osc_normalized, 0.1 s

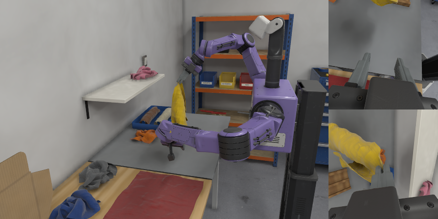R 492 -64 403, 63 10 -77, 76 13 63, 3. L 450 170 148, 0 -74 -67, -100 0 0, 50. Base. Camera 148 1323 732, 28 -90 -32, -96 -29 -3

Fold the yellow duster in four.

[0.000, 0.000, 0.000, 0.000, 0.000, 0.000, 0.93, 0.000, 0.000, 0.000, 0.000, 0.000, 0.000, -0.06, 0.000, 0.000, 0.000]
